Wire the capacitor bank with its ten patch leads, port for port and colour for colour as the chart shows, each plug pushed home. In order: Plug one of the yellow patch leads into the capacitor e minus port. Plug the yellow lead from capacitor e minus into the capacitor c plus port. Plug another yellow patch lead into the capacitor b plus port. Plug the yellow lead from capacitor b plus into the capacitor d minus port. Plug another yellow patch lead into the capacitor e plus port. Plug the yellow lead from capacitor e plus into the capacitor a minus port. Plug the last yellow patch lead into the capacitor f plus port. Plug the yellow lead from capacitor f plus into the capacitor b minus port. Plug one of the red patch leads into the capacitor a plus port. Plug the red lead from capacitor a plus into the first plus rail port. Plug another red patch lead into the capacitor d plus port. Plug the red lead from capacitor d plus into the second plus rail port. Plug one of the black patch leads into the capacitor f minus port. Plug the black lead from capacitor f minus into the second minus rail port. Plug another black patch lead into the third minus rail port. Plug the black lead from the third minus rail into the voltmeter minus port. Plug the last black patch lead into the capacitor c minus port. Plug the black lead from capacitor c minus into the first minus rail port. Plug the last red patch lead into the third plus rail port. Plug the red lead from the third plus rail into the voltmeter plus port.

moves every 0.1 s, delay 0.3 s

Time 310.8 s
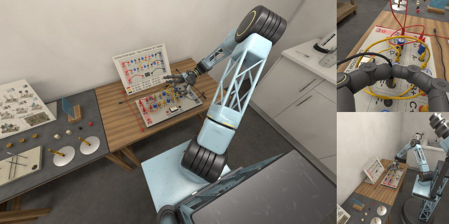C555 R512664407424539447441494580000t500486658i530626655m500506661r470626656e579547372

hold
hold
hold
R504501503
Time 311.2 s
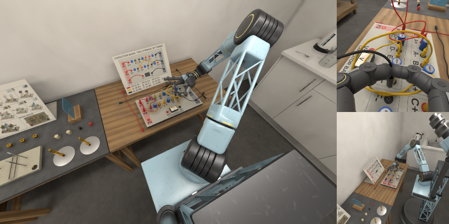C555 R512666408424539447441494580000t500486658i530626655m500506661r470626656e580549373

R509503506
R508507506
R503510502
R499510499
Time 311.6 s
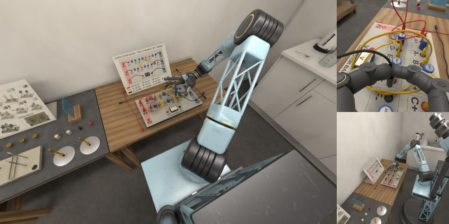C555 R513666409424539447441494580000t500486658i530626655m500506661r470626656e580549373

R497508498
R495504496
R493501494
R492499494
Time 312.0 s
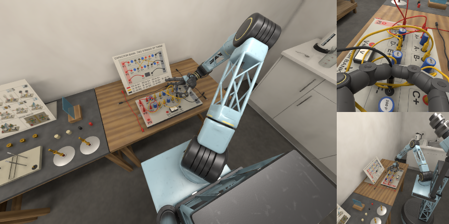C555 R514670409424539447441494581000t500486658i530626655m500506661r470626656e581553375

R492500494
hold
hold
hold
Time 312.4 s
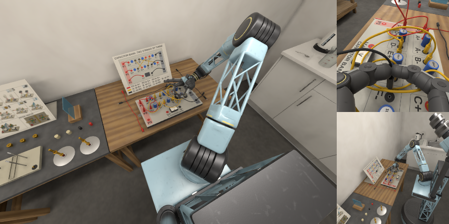C555 R512671407424539447441494580000t500486658i530626655m500506661r470626656e580552375

hold
hold
R502499502
R505498504
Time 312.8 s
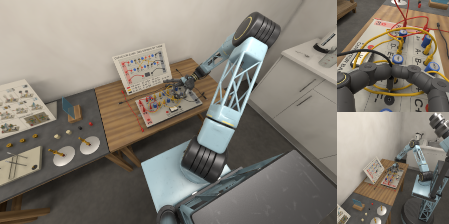C555 R511671407424539447441494580000t500486658i530626655m500506661r470626656e580552375

R507498505
R507499505
R507499505
R506498504
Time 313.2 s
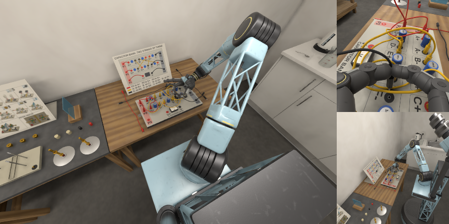C555 R512670408424539447441494580000t500486658i530626655m500506661r470626656e580552375

R504499502
hold
R500500500
hold
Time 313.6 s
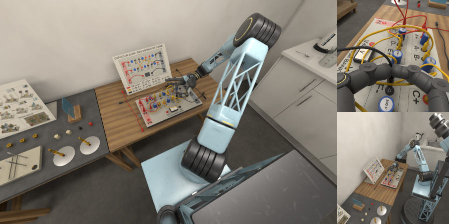C555 R515670410424539447441494580000t500486658i530626655m500506661r470626656e581552375

hold
R500501501
R500502501
R500504500
R499506499
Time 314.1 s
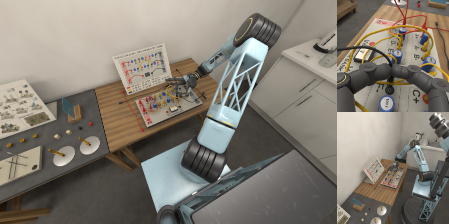C555 R515670410424539447441494580000t500486658i530626655m500506661r470626656e581552375

R498507499
R498507499
R500505500502500498500
R503504502503500497500
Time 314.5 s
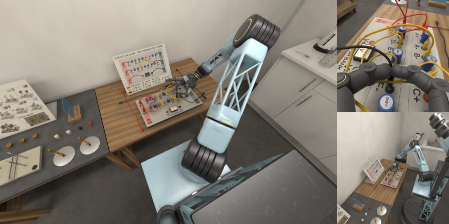C555 R515671410424539447441494580000t500486658i530626655m500506661r470626656e581554375

R504503503504500496500
R503504503504500496500
R502505503504501496500
R501507502504501496500
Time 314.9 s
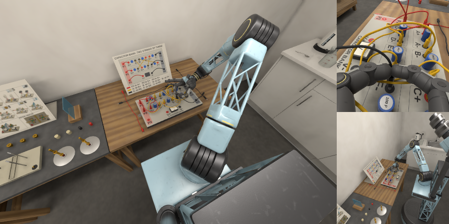C555 R515673410426542448441494580000t500486658i530626655m500506661r470626656e581552375

R502509502
R502512502
R500512500
R498508498r500503497
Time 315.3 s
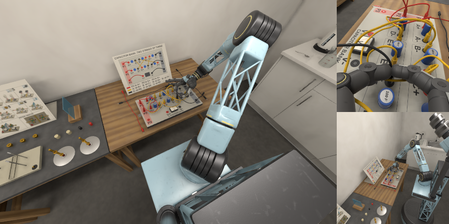C555 R516674411428549451441493580000t500487657i530626655m500506661r470626656e579550374

R499508498r500505495
R501508498
R500508500
R498508502r500498501
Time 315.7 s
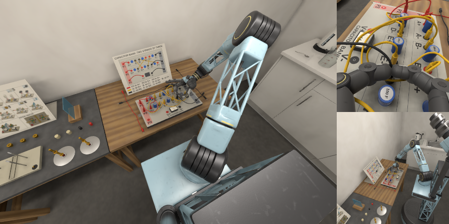C555 R516676412428549452441492580000t500487657i530626655m500507660r470627655e579551375

Rr500496504
R500507500
hold
hold
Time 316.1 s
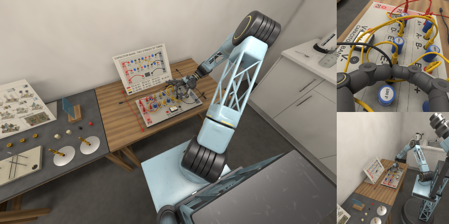C555 R516676412428549452441493580000t500486657i530626655m500507660r470630652e579551375

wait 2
R501505500t500499501i500499502m500507500r500498502
R501503501t500495501m500512500
R502501501t500490502m500517500
R501497501t500486502m500517500
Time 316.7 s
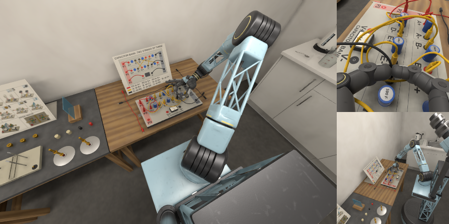C555 R516676411428549452441493580000t500486657i530626655m500507660r470627655e579550374

R502495501t500491500m500508500
R503495502t500496500m500501501
R508491506
R514487510500500499500
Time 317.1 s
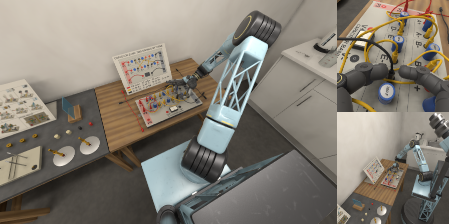C555 R517676411428549452441493580020t500479658i530625657m500522660r470625656e579550374

R518483512500500495500m500499500
R517482511500500489500t500501500
R512480509501500481500
R508479507502498474500
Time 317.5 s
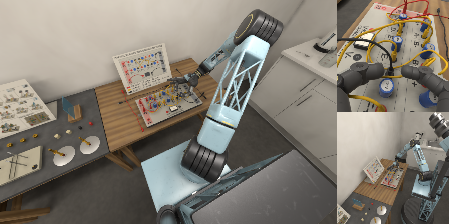C555 R520672414428550452441493580025t500475658i530625657m500523660r470625657e580549373

R506478505502496469500
R505478504502495466500
R504477504503493465500e446470485
R504476505503491465500
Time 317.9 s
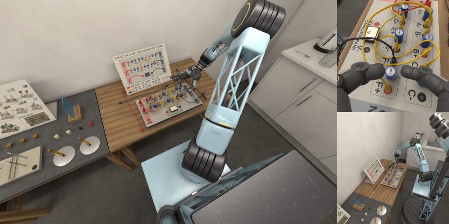C555 R527663418446569452441510580024t500475658i530625657m500523660r470625657e564534367

R504473505502490468500
R504471504502490472500
R503466502504491481500
R502462501505494490500
